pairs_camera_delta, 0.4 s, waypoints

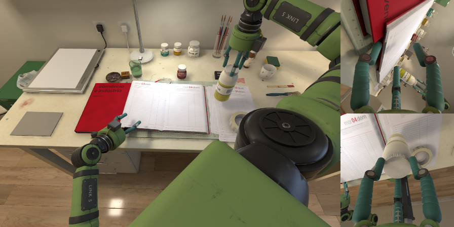R 239 -175 594, 0 59 80, 97 -21 15, 52. L -167 38 655, 36 -39 85, -59 -80 -11, 66. Camera 604, 0 -60 -80

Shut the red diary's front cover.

R: position x=-1 y=-1 z=-2 rotation rx=-0.5 ry=-0.2 rz=-0.1 grip=-10 | L: position x=+33 y=-37 z=-53 rotation rx=+12.4 ry=-9.2 rz=+20.8 grip=-1
